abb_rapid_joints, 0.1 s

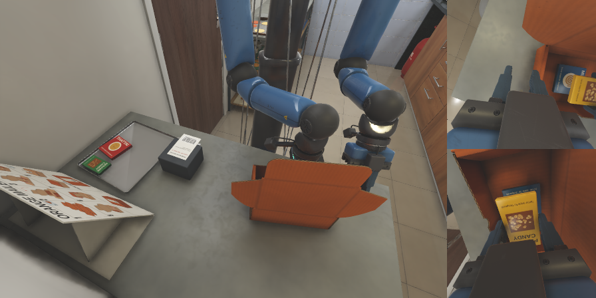R joints -30 11 94 0 -106 -56, 443 -6 110, 0 -1 -100, 100 -6 0, 60. L joints -10 -9 115 -2 -81 5, 465 155 123, 42 -4 -90, -8 -100 0, 35. Torso joints 810. Base. Camera 791 -178 610, -68 -6 -73, -6 100 -2
T_ROB_R: MoveAbsJ [-30.2,10.9,94.3,-0.4,-105.5,-56.3], vmax, fine, tool0;
T_ROB_R: g_MoveTo 59.6;
T_ROB_L: MoveAbsJ [-10.0,-9.0,115.4,-2.1,-81.3,5.3], vmax, fine, tool0;
T_ROB_L: g_MoveTo 34.6;
Set_torso [810.4];
Set_base [0.0,0.0,0.0];

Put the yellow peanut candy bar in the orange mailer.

T_ROB_R: MoveAbsJ [-30.2,10.5,91.9,-0.3,-102.8,-56.4], vmax, fine, tool0;
T_ROB_R: g_MoveTo 56.9;
Set_base [0.0,0.1,0.0];
